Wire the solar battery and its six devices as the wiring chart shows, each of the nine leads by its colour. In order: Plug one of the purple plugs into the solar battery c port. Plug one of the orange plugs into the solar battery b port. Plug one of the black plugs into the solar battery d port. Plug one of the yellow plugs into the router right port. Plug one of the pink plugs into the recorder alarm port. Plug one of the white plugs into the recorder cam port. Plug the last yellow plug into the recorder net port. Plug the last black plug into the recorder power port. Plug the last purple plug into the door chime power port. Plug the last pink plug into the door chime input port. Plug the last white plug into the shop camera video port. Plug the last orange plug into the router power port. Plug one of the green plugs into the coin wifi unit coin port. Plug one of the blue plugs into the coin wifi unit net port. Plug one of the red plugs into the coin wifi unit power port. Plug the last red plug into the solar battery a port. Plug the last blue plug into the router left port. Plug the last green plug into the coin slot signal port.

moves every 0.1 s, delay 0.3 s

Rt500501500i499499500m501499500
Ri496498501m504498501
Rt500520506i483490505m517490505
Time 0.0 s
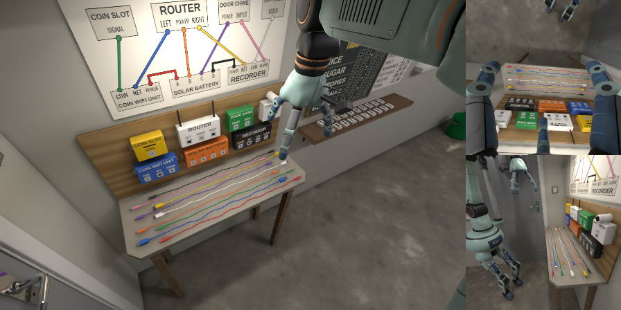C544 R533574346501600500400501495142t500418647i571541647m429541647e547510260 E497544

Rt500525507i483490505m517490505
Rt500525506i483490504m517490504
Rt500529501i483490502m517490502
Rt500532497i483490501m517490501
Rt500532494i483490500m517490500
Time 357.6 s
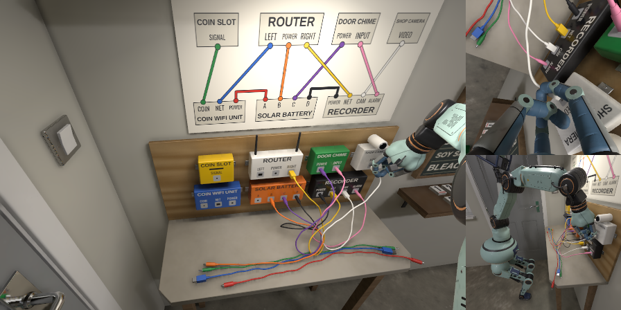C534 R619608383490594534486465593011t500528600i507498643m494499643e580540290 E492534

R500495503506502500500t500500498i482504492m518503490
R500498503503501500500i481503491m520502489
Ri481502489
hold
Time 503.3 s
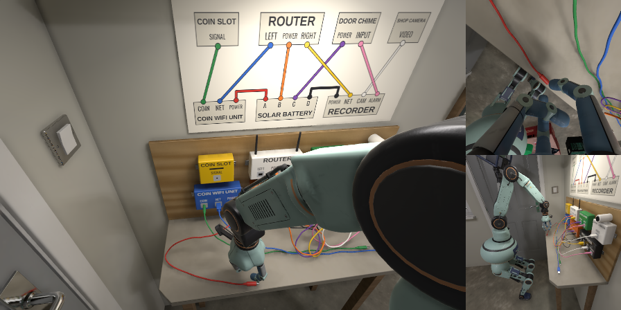C534 R506647322505600502593494536029t500529602i517509647m483510646e534521270 E492534

R499516499500503500500
R500513500
R500509500
R500504500
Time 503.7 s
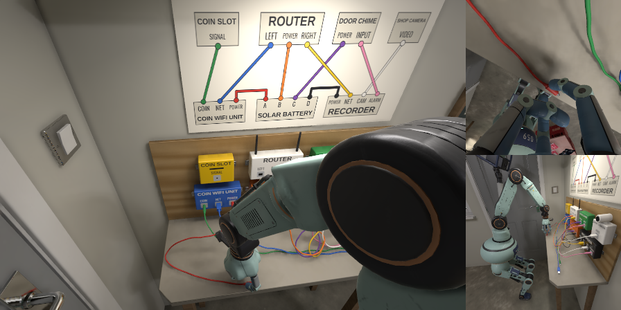C534 R504656321505600501597495523029t500529602i517509647m483510646e531525276 E492534

hold
hold
hold
R499499500
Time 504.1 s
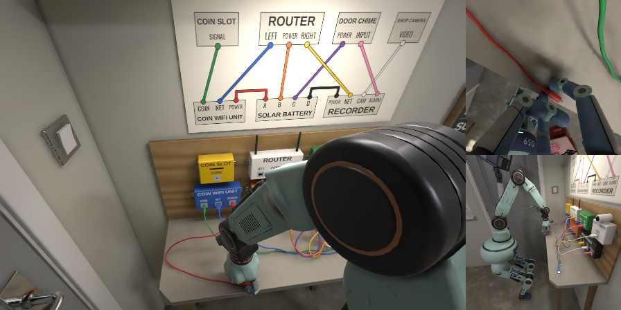C534 R504660321505600501597495522028t500529602i516509646m483510646e529527278 E492534

R499498500
hold
R500500500
hold
hold
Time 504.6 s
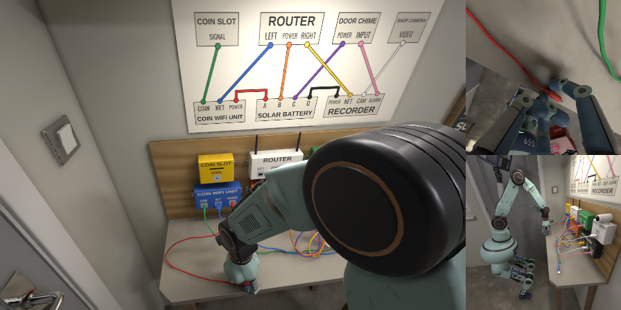C534 R504660321505600501597495522029t500529602i517510647m483510646e529527278 E492534

hold
Ri492496500m507496500
Ri489494496m510494497
Ri488493495m511494496
Ri490494495m511494495
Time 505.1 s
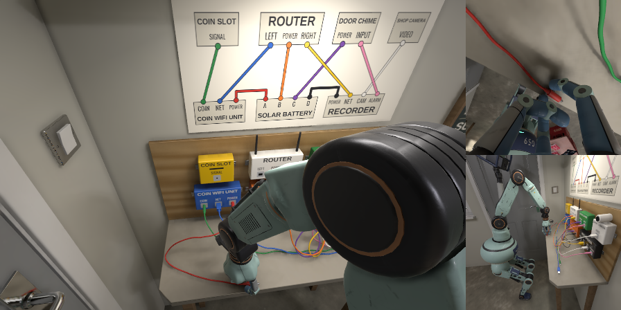C534 R504660321505600501597495523029t500529602i517510647m483510646e529527278 E492534

Ri491494496m510495496
Ri489495495m512495495
Rt500499499i487496494m514496494
Rt500499498i484498492m516497491
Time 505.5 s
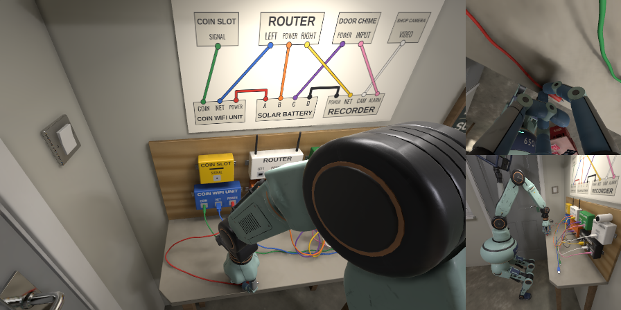C534 R504660321505600501597495523014t500529602i507503644m492503644e529527278 E492534

Ri481500490m518499490
Ri480502489m519501489
Rm520502489
hold
